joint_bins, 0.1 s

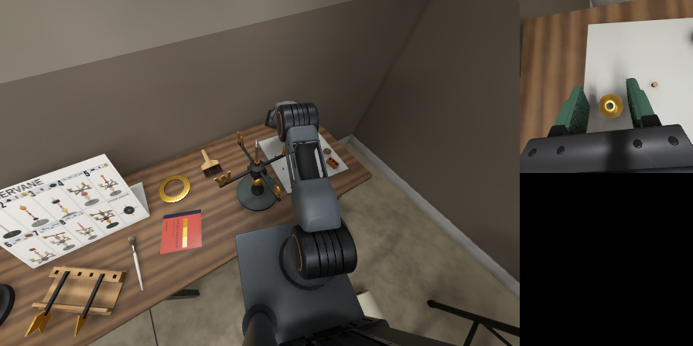R joints 5 66 71 -70 44 -62, 664 -178 85, 26 -68 -68, -94 -35 0, 50. Torso joints 532. Base. Camera 8 151 786, 52 -12 -84, -22 -98 0

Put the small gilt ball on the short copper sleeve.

128 134 124 126 127 130 134 128 128 128 128
